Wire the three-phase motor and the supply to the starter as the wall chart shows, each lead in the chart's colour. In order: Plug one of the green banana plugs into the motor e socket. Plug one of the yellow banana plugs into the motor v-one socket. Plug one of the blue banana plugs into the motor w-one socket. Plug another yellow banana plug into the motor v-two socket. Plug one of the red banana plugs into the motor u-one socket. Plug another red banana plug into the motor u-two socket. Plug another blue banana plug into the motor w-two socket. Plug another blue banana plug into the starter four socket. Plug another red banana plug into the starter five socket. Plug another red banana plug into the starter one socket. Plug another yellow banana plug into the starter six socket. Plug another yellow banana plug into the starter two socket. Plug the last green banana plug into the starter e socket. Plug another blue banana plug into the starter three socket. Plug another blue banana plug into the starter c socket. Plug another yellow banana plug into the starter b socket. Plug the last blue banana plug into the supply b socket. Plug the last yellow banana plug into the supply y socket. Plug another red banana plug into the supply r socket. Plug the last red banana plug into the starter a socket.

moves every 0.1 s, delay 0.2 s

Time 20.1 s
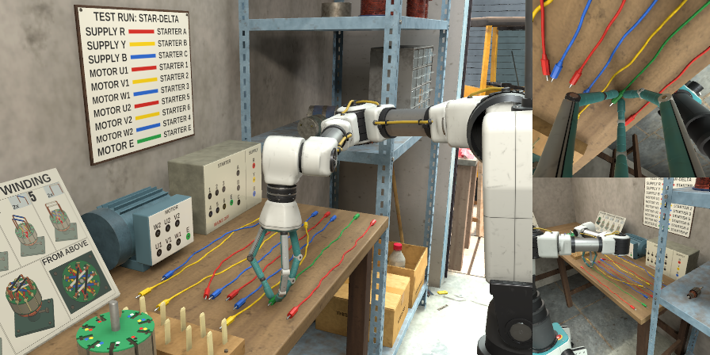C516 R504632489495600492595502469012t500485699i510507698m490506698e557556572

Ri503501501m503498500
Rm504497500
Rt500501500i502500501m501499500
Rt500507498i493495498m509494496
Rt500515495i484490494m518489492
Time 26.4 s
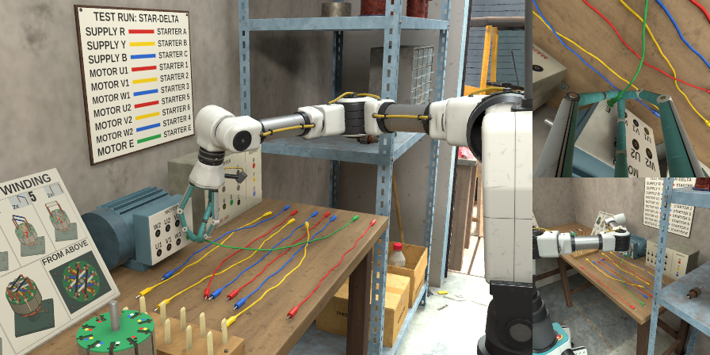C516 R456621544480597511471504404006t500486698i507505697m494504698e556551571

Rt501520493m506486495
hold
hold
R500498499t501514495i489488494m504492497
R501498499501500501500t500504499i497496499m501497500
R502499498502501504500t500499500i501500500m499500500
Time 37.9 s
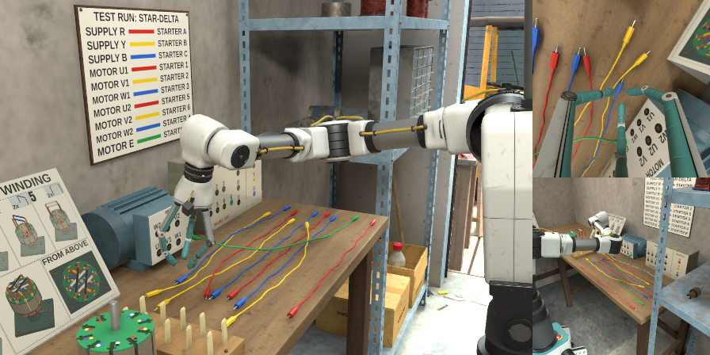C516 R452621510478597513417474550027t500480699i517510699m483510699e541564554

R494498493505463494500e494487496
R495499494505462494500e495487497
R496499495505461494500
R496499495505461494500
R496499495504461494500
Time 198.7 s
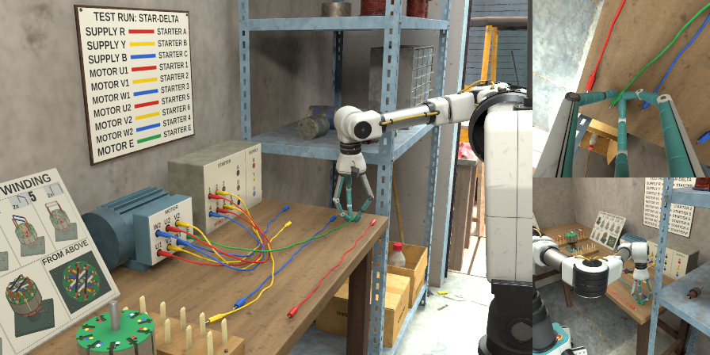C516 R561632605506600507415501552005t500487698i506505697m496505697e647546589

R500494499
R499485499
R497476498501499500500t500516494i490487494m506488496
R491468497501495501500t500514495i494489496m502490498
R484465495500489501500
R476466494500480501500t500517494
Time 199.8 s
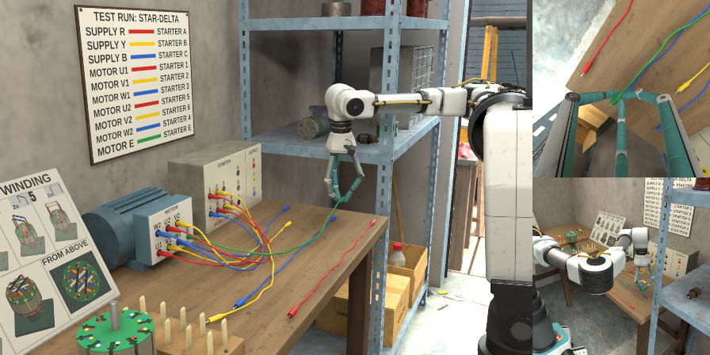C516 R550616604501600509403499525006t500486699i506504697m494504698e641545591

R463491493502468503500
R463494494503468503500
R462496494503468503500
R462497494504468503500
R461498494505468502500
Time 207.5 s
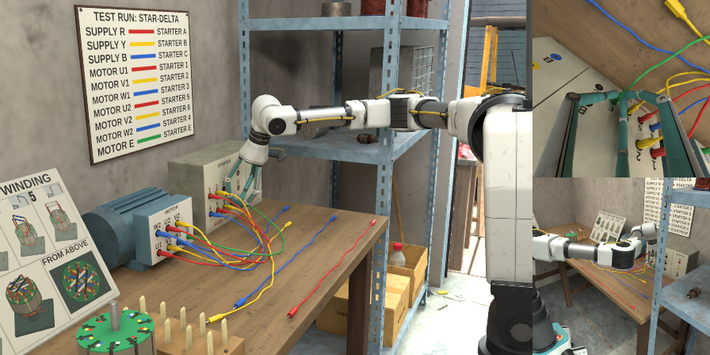C516 R478620606469594516466505406004t500488698i506505698m499506697e592551590

Rt500499500i501501500m499501500
Rt500499500i501501500
Rt500499500i501501500m499501500
Rt500498500i503502500m497502500
Rt500498499
hold
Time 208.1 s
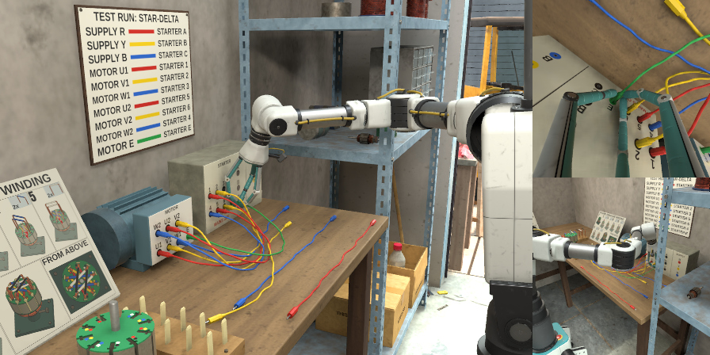C516 R478620606468593516467505406010t500483699i508506698m496507698e593551590

hold
R505492498t500499501i504502501m493502501e504495501
R511483497i505502501m491502501
R518474499498507500500i505502501m492501501
R525470502494516499500t500500501m495500501
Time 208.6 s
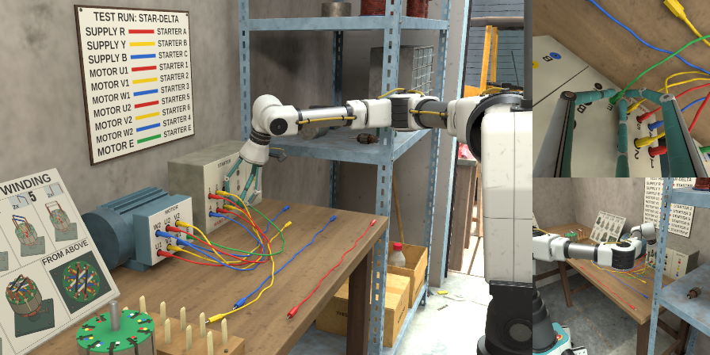C516 R478619606468593516467505406020t500481698i513509699m490510698e593551591

R527472507491525498500
R527476512490530497500
R525481514490533496500
R524486516490534495500
R522490517491535495500t500499500e496493499
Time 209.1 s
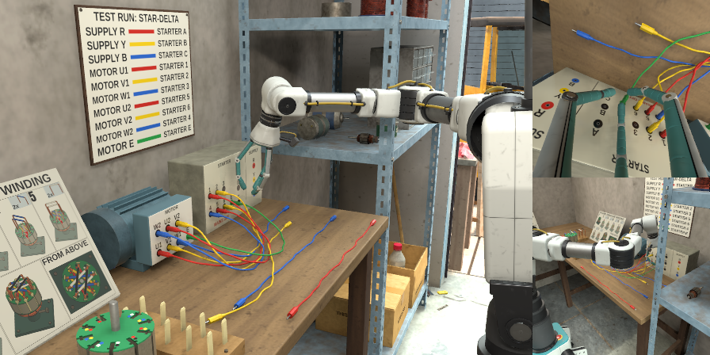C516 R489608609475596515441497419026t500481700i516510699m483510700e599547592

R522494518492535495500
R521497518493536495500
R521500519494536495500
R520503519495536495500
R520507519496535495500
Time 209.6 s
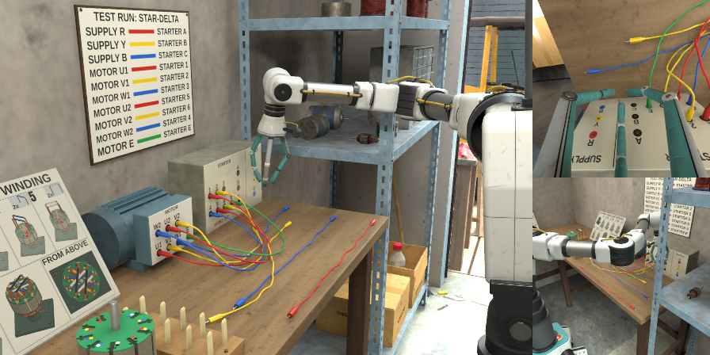C516 R499606617489599512408495461027t500480700i517510699m483510700e598544592

R520511518497534495500
R519516517498533496500e494503499
R516519514499528497500
R512521511500521499500
R508523507501513499500
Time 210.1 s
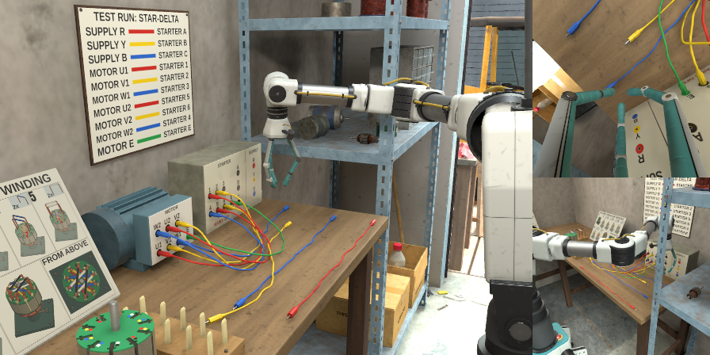C516 R508611625501600509401500512027t500480700i517510699m483510700e596545591

R506524504501506500500
R503518501
hold
hold
hold
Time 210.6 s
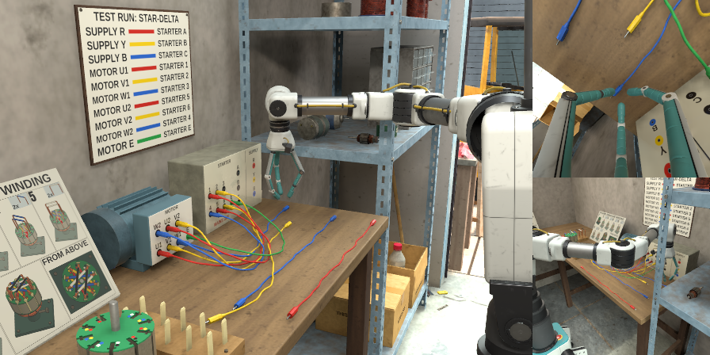C516 R511620628504600509404501527027t500480700i517510699m483510700e596548591

R502508500500501500500t500501500i499499500m501499500
R502518502
R503525503t500506498i493495498m507495498
R502526502500501499500t500502500i498499500m502499500
R502522501t500503499i497498499m503498499
R501517500t500509497i489494496m511494496
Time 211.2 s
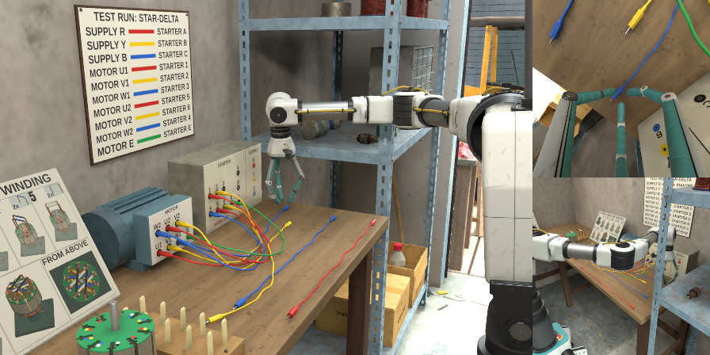C516 R511626629504600508404501528021t500482699i514508699m485508699e596551591

R500509499t500500501i499500500m501500500
R501503499t500505499i494496498m506496498
R501502499t500513496i488491495m512491495
Rt500516493i484488492m517488492
Rt500516494i484488493
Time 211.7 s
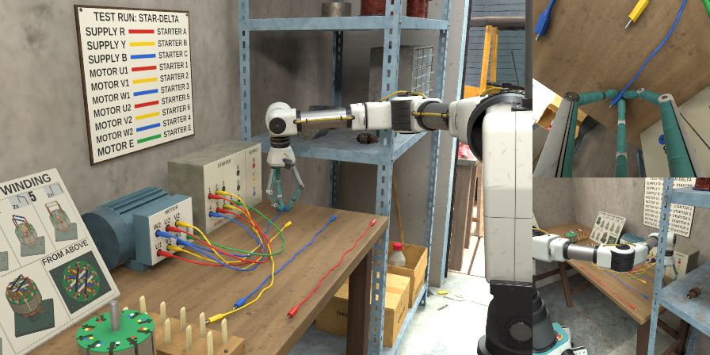C516 R512632630504600509404502528011t500485699i508506697m491506698e595553591

Rt500516494i485488493m512488494
Rm511488494
Ri486488493
hold
Rt500515495i486487493m510487494
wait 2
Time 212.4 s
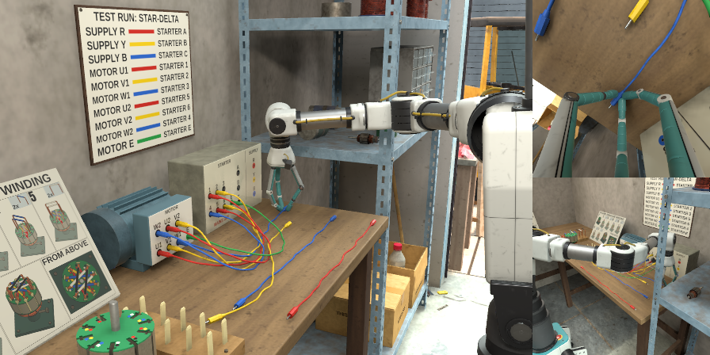C516 R511632630504600508404502528006t500487697i506505697m495505696e595553591

R501497499
R501493499i487487493m510486494
R501484498t500517494m509486494
R500475496500499501500t500515495i492489495m506489496e501490501
R498466490500494501500t500512496i496491497m502491498e504486501
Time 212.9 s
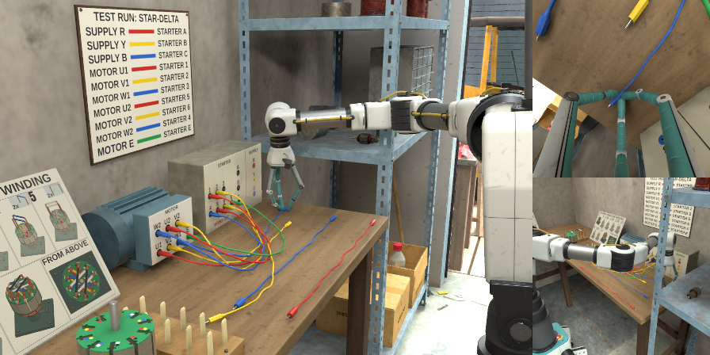C516 R512632630505600508404502528005t500486698i505504697m495503696e595553591

R495461484500488501500t500513496
R492460477500480501500
R490462473500473502500t500514495i497491497
R489467470501469502500
R488472469501468503500
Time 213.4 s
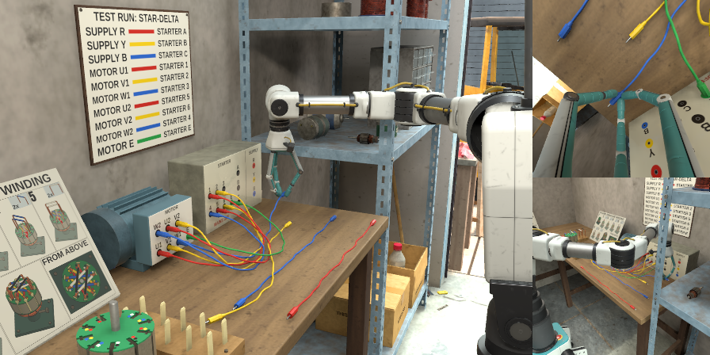C516 R509617625501600509401500513006t500485698i506504697m494503697e597548592

R487476469502467503500
R486479469502467503500t500516494i496490497m503490497
R486482469502467502500e501494500
R485485469503467502500t500517494i495489497m504489497
R484488469504467502500
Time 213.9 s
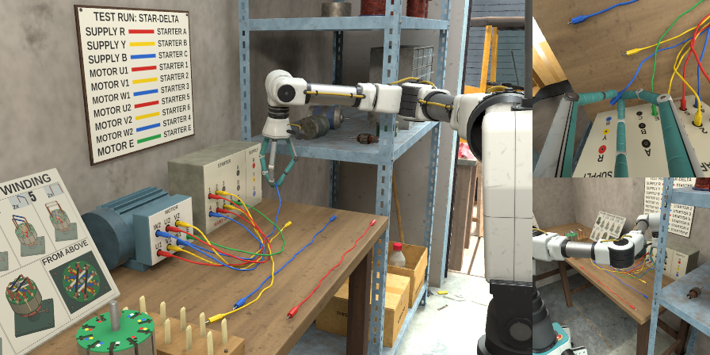C516 R503607612492599510407497465006t500486698i506504697m494503697e600545592

R483490470504467503500
R481493471505467502500
R479496473505467502500
R475499475506468501500
R473502479506471501500i496488496m503489497
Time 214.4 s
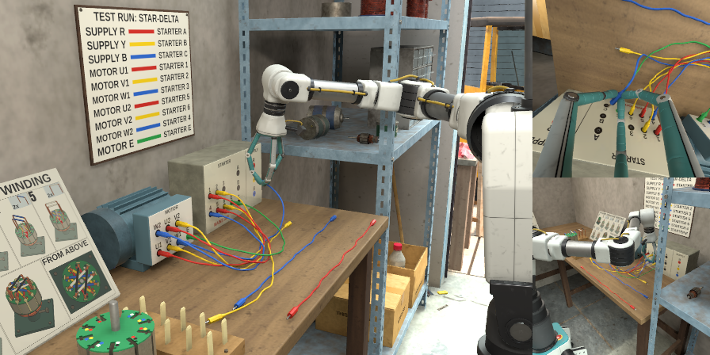C516 R495603600484598511435498424006t500486698i506504697m494503697e599544592

R473505485505477501500e481501496
R474509491503484500500
R477509499502491500500
R480509502
R487506503
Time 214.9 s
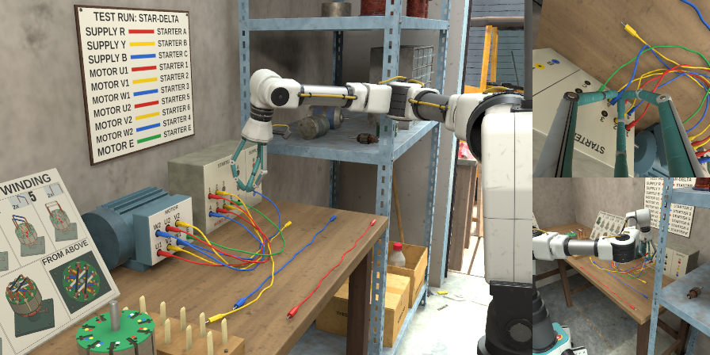C516 R484605593480597511466503406006t500486698i506504697m494503697e591544590

hold
hold
hold
hold
R497500501
R493500504
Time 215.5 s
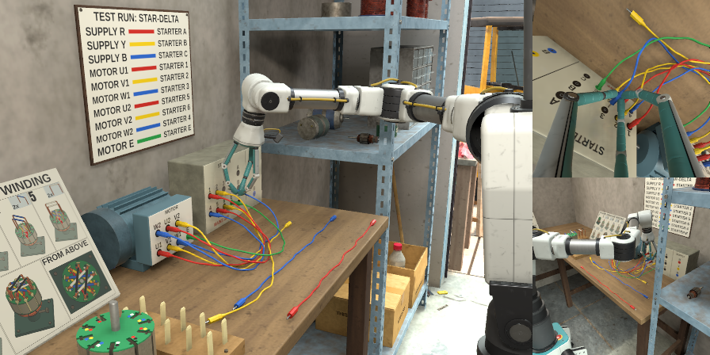C516 R479607594479597511468504405006t500486698i506504697m494503697e586545589

R491500504500499500500
R493499503
R495498502
R496497501501500501500
R496496501
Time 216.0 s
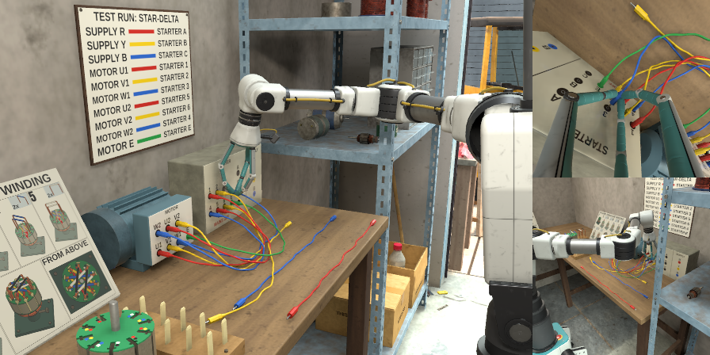C516 R477608595479597510469503405006t500486698i506504697m494503697e584545588

R496494501
R495494501i494488496m503489497
R494494501t500519493i492486495m505487496
Ri490485494m506486495
hold
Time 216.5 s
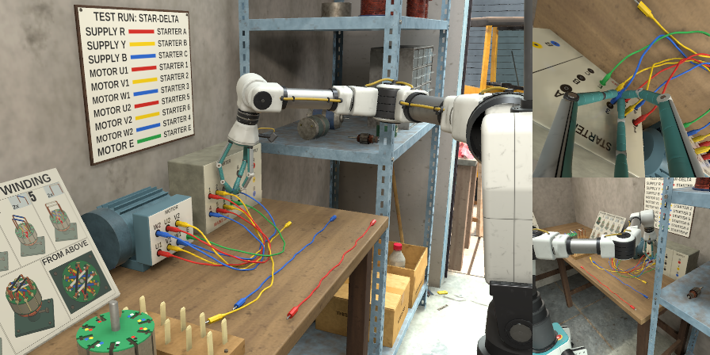C516 R475607596479597511469504405006t500486698i507504697m494503697e582545587

R498497500t500518493m505486495
hold
hold
R500497499t500510497i495493497m502493498
R501498499t500501500i500501500m500501500
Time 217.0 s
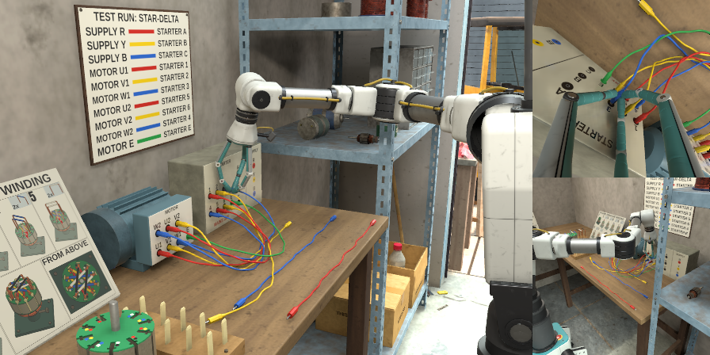C516 R474606597479597511469504405006t500485698i507503697m495503697e582545587

R502499499501501503500t500499500i501501500m499501500
R504500498503501506500t500499500i501501500m498501500
R505500498504502509500
R505500498505501509500
R504500498503501507500i501499500
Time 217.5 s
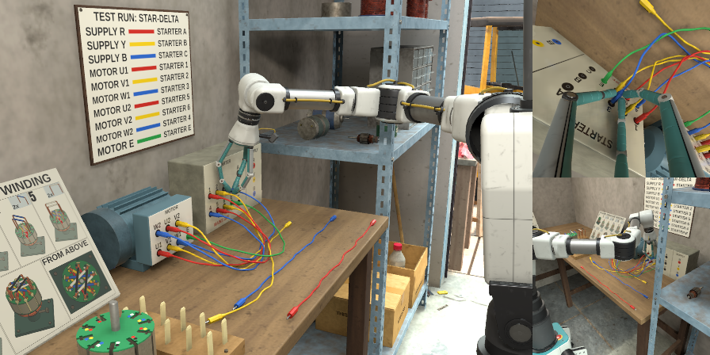C516 R474606597475596513468505405010t500483698i509505697m494504697e584546588

hold
Rt500501500
Rt500500501i504502502m498501502
Rt500502501i504503502m500500502
Rt500503501
